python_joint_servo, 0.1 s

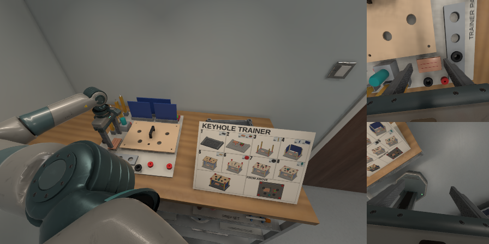R joints 130 47 -99 115 -57 97 -112, 466 -233 415, 0 0 -100, 0 -100 0, 128. L joints 111 126 -112 113 -103 91 -60, 190 697 60, 0 -1 -100, -76 -65 0, 88. Torso joints 750. Base. Head 47 41. Camera 109 64 633, 51 56 -66, 74 -68 0
right.servo_j([2.273, 0.824, -1.734, 2.008, -0.990, 1.693, -1.960])
right.gripper.move(0.128)
left.servo_j([1.936, 2.196, -1.949, 1.975, -1.790, 1.583, -1.045])
left.gripper.move(0.088)
torso.move(0.750)
base.move(0.000, 0.000, 0.000)
head.move(0.828, 0.715)

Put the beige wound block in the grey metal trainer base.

left.servo_j([1.930, 2.210, -1.960, 1.956, -1.804, 1.562, -1.074])
